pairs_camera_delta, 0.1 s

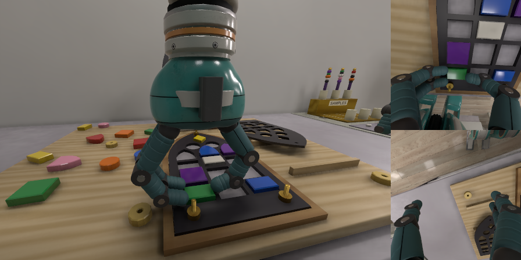R 314 -5 172, 0 95 31, -100 -2 5, 126, tips 0 -75 146, 12 74 147, -12 74 147. L 3 77 179, -1 95 32, 98 -6 20, 28, tips 0 25 130, 12 -21 131, -12 -21 131. Base. Camera 980, 0 -95 -31

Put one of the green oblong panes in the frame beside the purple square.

L: position x=+0 y=+1 z=+0 grip=-1 thumb thumb_x=+0 thumb_y=+1 thumb_z=+0 index index_x=+0 index_y=+0 index_z=+0 middle middle_x=+0 middle_y=+0 middle_z=+0 | base forward=+0 left=+0 turn_left=+0.0
